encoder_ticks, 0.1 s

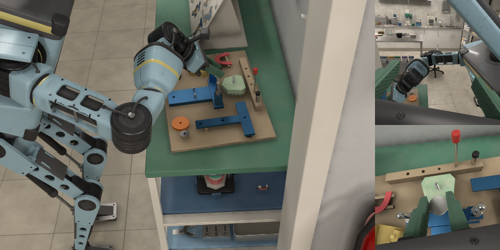R joints 101 31 -77 114 37 -83 -111, 580 -77 106, 70 13 -70, 18 -98 0, 26. L joints 87 38 -1 111 -47 82 -26, 371 193 448, -14 -99 -7, -97 15 -18, 110. Torso joints 408. Camera 514 -1193 990, -3 71 -70, 100 -3 -6
3194,2402,1173,3344,2467,1108,784,26,3034,2476,2034,3313,1508,2983,1756,110,408

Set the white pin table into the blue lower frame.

3169,2452,1160,3463,2453,1094,798,0,3035,2476,2034,3313,1508,2984,1757,110,408
